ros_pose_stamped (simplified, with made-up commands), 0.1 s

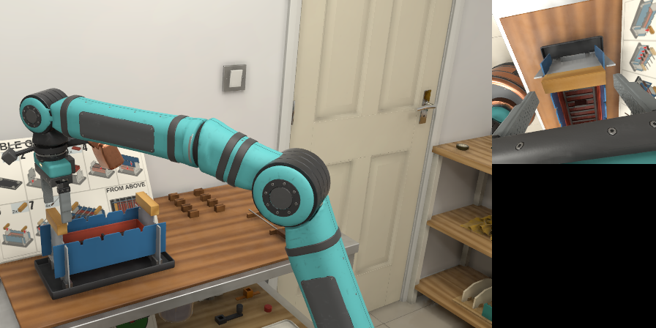R 689 475 196, 0 -4 -100, 99 11 0, 108. Camera -498 699 742, 81 -48 -35, -50 -87 6
pose: {position: {x: 0.6886, y: 0.4750, z: 0.1958}, orientation: {x: 0.666, y: 0.746, z: -0.012, w: 0.014}}
gripper: {position: 0.1080}

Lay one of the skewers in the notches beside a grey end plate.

pose: {position: {x: 0.6880, y: 0.4425, z: 0.2276}, orientation: {x: 0.612, y: 0.790, z: -0.012, w: 0.015}}
